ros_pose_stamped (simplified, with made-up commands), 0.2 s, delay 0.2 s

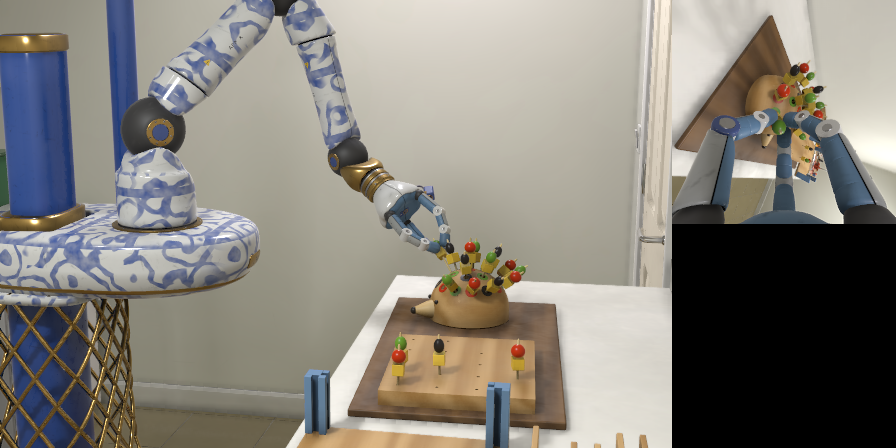R 560 33 116, 73 -45 -52, 7 -70 71, 10, tips 0 -17 146, 7 4 146, -12 7 146. Base. Camera 765 -1654 503, -22 95 -20, 98 22 -1
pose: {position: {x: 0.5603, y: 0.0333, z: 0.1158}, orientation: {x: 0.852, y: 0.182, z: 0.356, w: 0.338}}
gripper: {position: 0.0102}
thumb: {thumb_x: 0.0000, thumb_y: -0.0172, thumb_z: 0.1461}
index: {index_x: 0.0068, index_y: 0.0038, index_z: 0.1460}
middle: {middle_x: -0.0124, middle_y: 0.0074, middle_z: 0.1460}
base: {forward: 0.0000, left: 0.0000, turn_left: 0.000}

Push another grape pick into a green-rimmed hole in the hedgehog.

pose: {position: {x: 0.5634, y: 0.0284, z: 0.1117}, orientation: {x: 0.851, y: 0.179, z: 0.355, w: 0.344}}
gripper: {position: 0.0000}
thumb: {thumb_x: 0.0000, thumb_y: -0.0139, thumb_z: 0.1441}
index: {index_x: 0.0047, index_y: 0.0026, index_z: 0.1454}
middle: {middle_x: -0.0093, middle_y: 0.0047, middle_z: 0.1442}
base: {forward: -0.0001, left: 0.0000, turn_left: 0.000}
